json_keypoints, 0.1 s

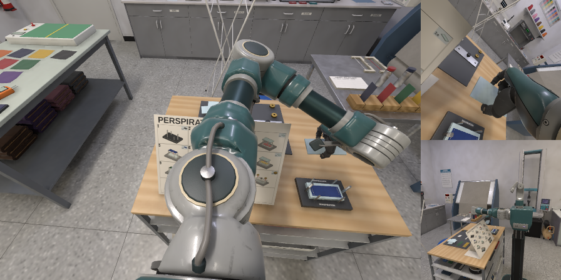R -281 -463 180, -14 -17 -98, 0 -99 17, 34, tips 15 14 124, 15 80 125, 6 45 63, -10 42 56, -22 42 51. Base. Head -86 50. Camera 54 -83 640, 5 -64 -77, -100 -7 0
{"arm": {"points": [-264.1, -443.5, 297.0, -281.1, -436.8, 175.4, -281.3, -490.1, 184.5], "thumb": [14.8, 13.6, 124.4], "index": [14.6, 80.3, 125.3], "middle": [6.5, 44.8, 62.9], "ring": [-10.1, 42.3, 56.2], "little": [-21.8, 41.8, 51.0]}, "base": [0.0, 0.0, 0.000], "head": [-1.498, 0.874]}

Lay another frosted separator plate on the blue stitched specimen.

{"arm": {"points": [-290.1, -412.4, 270.0, -300.3, -404.2, 149.2, -300.7, -442.8, 152.8], "thumb": [16.3, 39.0, 119.4], "index": [17.4, 54.4, 120.4], "middle": [6.5, 44.9, 62.9], "ring": [-10.6, 41.8, 56.7], "little": [-21.1, 41.0, 51.5]}, "base": [-0.1, 0.0, 0.000], "head": [-1.496, 0.874]}
